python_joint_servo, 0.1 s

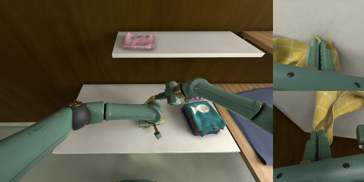R joints 58 46 -69 95 104 -49 -53, 521 -114 908, 25 70 -67, -94 1 -34, 3. L joints 65 -2 -97 75 79 -92 120, 415 -62 775, 15 2 -99, -14 99 0, 2. Torso joints 348. Base. Head 0 48. Camera 141 0 1383, 67 0 -74, 0 -100 0
right.servo_j([1.005, 0.799, -1.202, 1.663, 1.811, -0.860, -0.918])
right.gripper.move(0.003)
left.servo_j([1.127, -0.030, -1.701, 1.307, 1.378, -1.608, 2.088])
left.gripper.move(0.002)
torso.move(0.348)
base.move(0.000, 0.000, 0.000)
head.move(0.002, 0.836)

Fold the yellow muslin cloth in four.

right.servo_j([1.006, 0.802, -1.202, 1.668, 1.809, -0.860, -0.914])
right.gripper.move(0.000)
left.servo_j([1.127, -0.028, -1.702, 1.310, 1.380, -1.611, 2.090])
left.gripper.move(0.000)
